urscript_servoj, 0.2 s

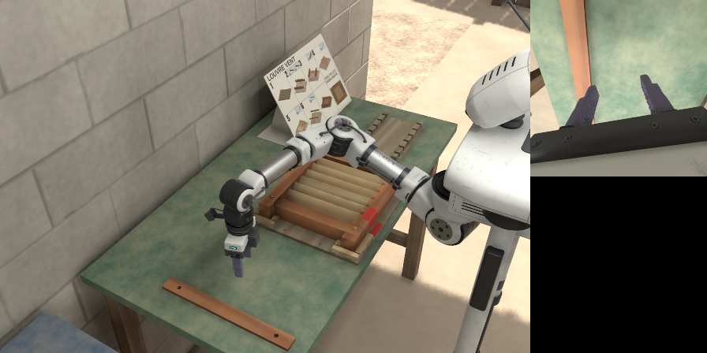R joints 13 108 -90 94 -72 89 64, 671 307 115, -1 0 -100, 29 -96 0, 62. Torso joints 564. Base. Camera 36 1120 1171, 45 -66 -60, -84 -54 -4
servoj([0.2282, 1.8829, -1.5681, 1.6423, -1.2527, 1.5525, 1.1162])
rq_move(111)
set_torso([0.564])
set_base([0.000, 0.000, 0.0000])

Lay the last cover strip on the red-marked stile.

servoj([0.0702, 1.8847, -1.6216, 1.5166, -1.2460, 1.5393, 1.3329])
rq_move(104)
set_base([0.000, 0.000, -0.0002])
